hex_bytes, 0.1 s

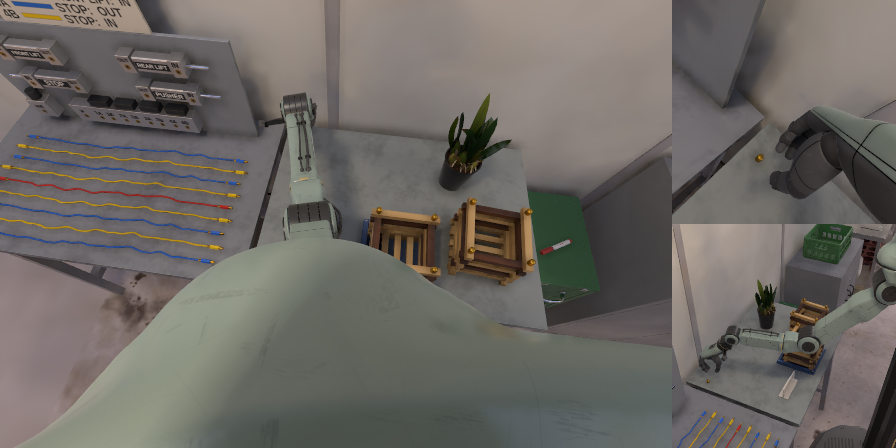R -120 799 716, 0 100 -1, -4 1 100, 31, tips 19 31 149, 31 81 150, 8 81 150, -14 48 80. Base. Camera 878, 0 90 44, 100 0 0

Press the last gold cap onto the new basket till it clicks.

83382883F800800800BC2800800800800800800800800800800800800800800800
